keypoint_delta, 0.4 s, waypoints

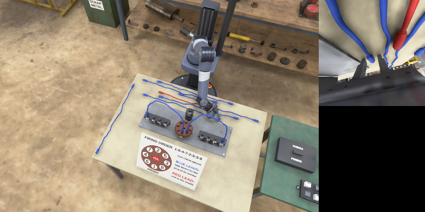R 403 1513 739, 63 74 -25, 37 0 93, 34. Base. Camera 1529, -3 87 49, 100 3 0

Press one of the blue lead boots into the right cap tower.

R500500499512500532487500469 B500500500
